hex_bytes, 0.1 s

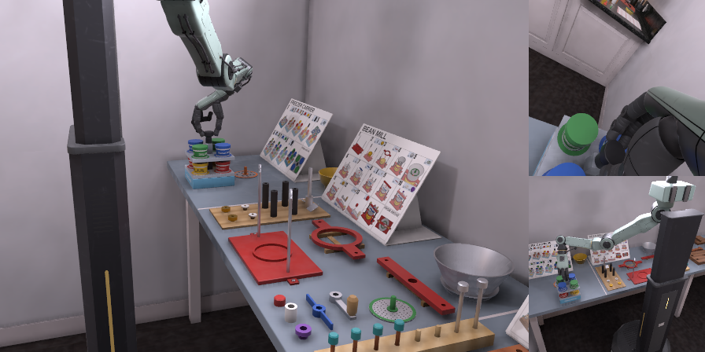R -205 401 1888, 0 100 0, -100 0 -6, 32, tips 19 28 149, 31 78 151, 8 79 151, -13 48 80. Base. Camera 600, 1 29 96, 100 -2 0

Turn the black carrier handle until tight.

7FF7FC80A80480390DDE280B85B7E38027E27F28007DF7F38008007E6800800800
